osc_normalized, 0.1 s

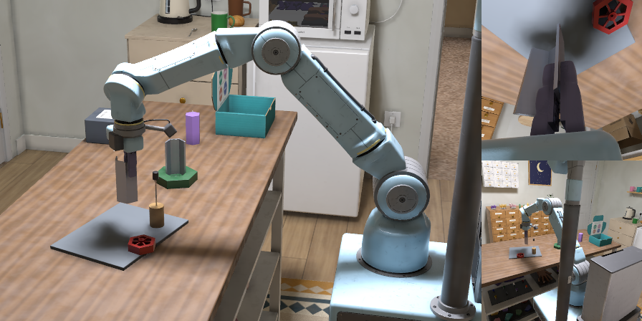R 647 68 1024, 1 0 -100, -71 70 0, 3. Base. Camera 94 1593 1700, 18 -91 -38, -98 -20 1

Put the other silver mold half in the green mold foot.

[-0.021, -0.140, 0.021, 0.004, 0.001, 0.080, 1.00, 0.000, 0.000, 0.000]
